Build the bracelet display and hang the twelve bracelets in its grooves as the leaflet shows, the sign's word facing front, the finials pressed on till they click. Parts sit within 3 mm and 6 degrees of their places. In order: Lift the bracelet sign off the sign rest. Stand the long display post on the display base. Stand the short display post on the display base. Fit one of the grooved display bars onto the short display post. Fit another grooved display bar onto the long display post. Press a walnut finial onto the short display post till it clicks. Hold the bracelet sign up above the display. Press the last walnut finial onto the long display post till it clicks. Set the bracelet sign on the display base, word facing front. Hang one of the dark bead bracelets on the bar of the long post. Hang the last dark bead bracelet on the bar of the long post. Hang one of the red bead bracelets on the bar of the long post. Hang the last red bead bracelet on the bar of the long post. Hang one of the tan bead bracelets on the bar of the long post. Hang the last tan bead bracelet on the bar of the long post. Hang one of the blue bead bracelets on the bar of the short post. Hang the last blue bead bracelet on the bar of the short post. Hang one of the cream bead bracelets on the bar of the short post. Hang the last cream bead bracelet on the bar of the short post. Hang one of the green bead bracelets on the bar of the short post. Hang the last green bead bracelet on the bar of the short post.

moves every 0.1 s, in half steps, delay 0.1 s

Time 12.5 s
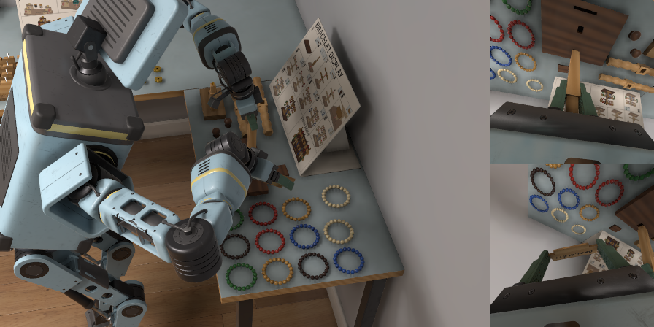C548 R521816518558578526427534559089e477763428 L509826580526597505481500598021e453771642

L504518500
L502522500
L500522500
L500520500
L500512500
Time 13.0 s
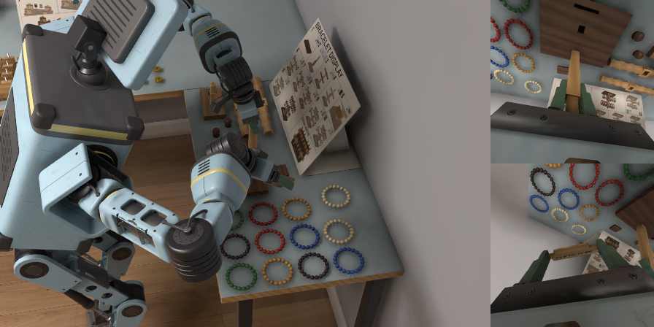C548 R521816518558578526427534559089e477763428 L510831580526597505480500598021e454774642

hold
hold
L500500500500500500519
hold
hold
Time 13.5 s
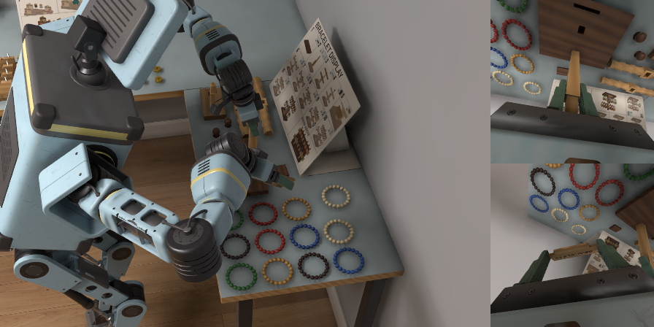C548 R521816518558578526427534559089e477763428 L510832580526597505480500598038e454774642

hold
L500490500
L500472500
L500446500
L500418500
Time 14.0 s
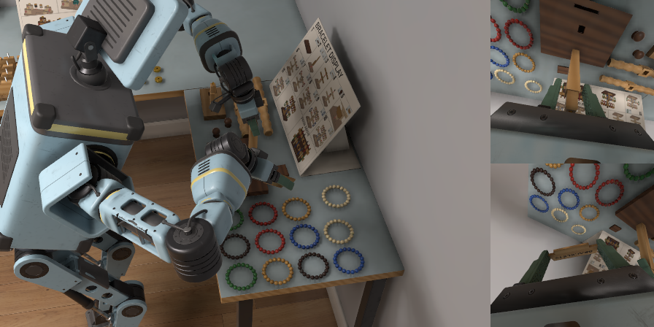C548 R521816518558578526427534559089e477763428 L510826580526596505480500598040e454771642

L493410513
L481422536
L468458559500502500500
L462502575
L456532584500502502503
